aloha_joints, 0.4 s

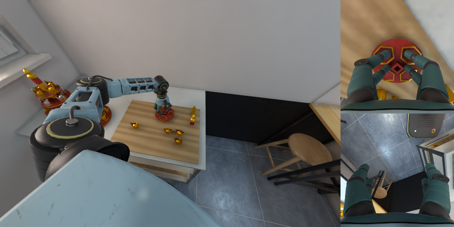R joints 137 102 -113 134 -80 113 126, 300 -368 1061, 0 0 -100, 0 100 0, 112, tips 19 -66 131, 19 66 131, -19 66 131, -19 -66 131. L joints 58 61 -77 84 -104 73 3, 485 375 797, 0 0 -100, 94 -34 0, 26, tips 19 21 130, 19 -20 130, -19 -23 131, -19 24 131. Torso joints 702. Base. Head 36 52. Camera 114 44 1396, 50 36 -79, 59 -81 0
[1.015, 1.066, -1.350, 1.461, -1.811, 1.272, 0.053, 0.23, 0.019, 0.021, 0.130, 0.019, -0.020, 0.130, -0.019, -0.023, 0.131, -0.019, 0.024, 0.131, 2.386, 1.788, -1.964, 2.346, -1.393, 1.966, 2.199, 1.00, 0.019, -0.066, 0.131, 0.019, 0.066, 0.131, -0.019, 0.066, 0.131, -0.019, -0.066, 0.131, 0.702, 0.000, 0.000, 0.000, 0.627, 0.907]

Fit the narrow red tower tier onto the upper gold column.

[1.023, 1.343, -1.302, 1.657, -1.717, 1.313, -0.031, 0.26, 0.019, 0.023, 0.131, 0.019, -0.023, 0.131, -0.019, -0.022, 0.131, -0.019, 0.021, 0.131, 2.387, 1.789, -1.964, 2.347, -1.393, 1.966, 2.199, 1.00, 0.019, -0.066, 0.131, 0.019, 0.066, 0.131, -0.019, 0.066, 0.131, -0.019, -0.066, 0.131, 0.702, 0.000, 0.000, 0.000, 0.626, 0.908]
